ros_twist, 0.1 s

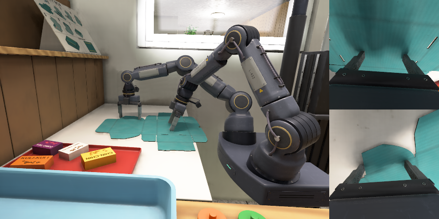R 628 -297 16, -3 1 -100, -96 28 4, 105. L 400 -170 17, 35 0 -94, -1 100 0, 100. Base. Camera 462 725 323, -3 -97 -25, -100 2 3

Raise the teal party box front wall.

right_twist: {linear: {x: -0.003, y: -0.004, z: 0.054}, angular: {x: 0.16, y: -0.06, z: 0.02}}
right_gripper: {position: 0.104}
left_twist: {linear: {x: 0.000, y: 0.000, z: 0.000}, angular: {x: 0.00, y: 0.00, z: 0.00}}
left_gripper: {position: 0.100}
cmd_vel: {linear: {x: 0.000, y: 0.000}, angular: {z: 0.00}}
